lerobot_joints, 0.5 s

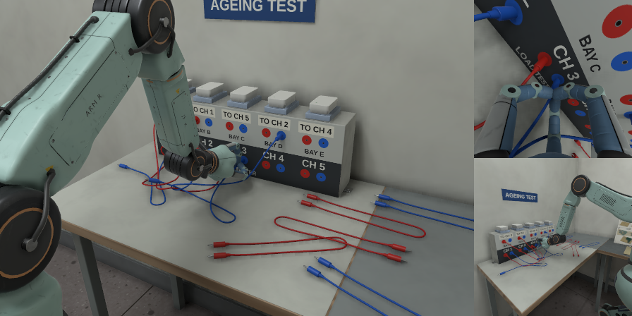R joints -15 43 111 12 -49 54, 627 147 53, 90 10 -42, 30 -84 45, 1, tips 0 -8 132, 5 4 131, -7 8 133. Torso joints 218. Base. Camera -153 -468 546, 71 56 -43, 61 -79 -3
{"j1.pos": -15.2, "j2.pos": 42.8, "j3.pos": 111.1, "j4.pos": 11.9, "j5.pos": -49.4, "j6.pos": 54.0, "grip.pos": 0, "thumb_x.pos": 0.0, "thumb_y.pos": -7.7, "thumb_z.pos": 132.4, "index_x.pos": 5.4, "index_y.pos": 3.9, "index_z.pos": 130.7, "middle_x.pos": -7.4, "middle_y.pos": 7.5, "middle_z.pos": 133.3, "t1.pos": 217.9, "forward.pos": 0.0, "left.pos": 0.0, "turn_left.pos": 0.0}

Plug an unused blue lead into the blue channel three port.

{"j1.pos": -14.3, "j2.pos": 47.3, "j3.pos": 108.2, "j4.pos": 8.3, "j5.pos": -58.4, "j6.pos": 55.6, "grip.pos": 5, "thumb_x.pos": 0.0, "thumb_y.pos": 8.2, "thumb_z.pos": 120.2, "index_x.pos": -10.9, "index_y.pos": -6.3, "index_z.pos": 115.1, "middle_x.pos": 11.9, "middle_y.pos": -6.9, "middle_z.pos": 113.7, "t1.pos": 218.0, "forward.pos": 0.0, "left.pos": 0.0, "turn_left.pos": 0.0}
